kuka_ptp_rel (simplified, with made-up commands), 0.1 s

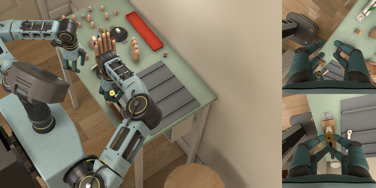R joints 104 -15 -109 75 110 -77 96, 371 135 865, -1 -9 -100, 98 -18 0, 17, tips 18 -16 130, 19 16 131, -19 5 130, -19 -5 130. L joints 121 97 -118 137 89 -94 -106, 319 335 900, 0 0 -100, 84 54 0, 23, tips 19 20 131, 19 -20 131, -19 -20 131, -19 19 131. Torso joints 627. Base. Camera -35 -615 2227, 31 43 -85, 80 -59 -1

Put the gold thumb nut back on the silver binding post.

R: PTP_REL {A1 0.60, A2 -0.35, A3 -0.56, A4 -0.26, A5 1.78, A6 0.95, A7 10.89}
R: GRIP(1.8)
L: PTP_REL {A1 0.04, A2 0.00, A3 0.05, A4 -0.01, A5 0.07, A6 -0.06, A7 -0.01}
